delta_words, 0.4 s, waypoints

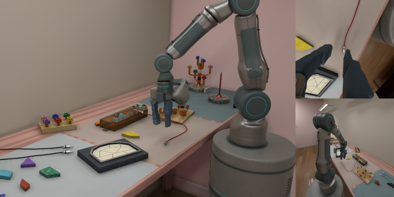R 94 520 1363, 9 99 -10, 83 -13 -55, 36. Base. Camera 604, 1 29 96, 100 -3 0

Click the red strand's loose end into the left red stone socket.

R right 6 down 23 near 10 tipnear 5 ccw 9 tipright 13 B500500500
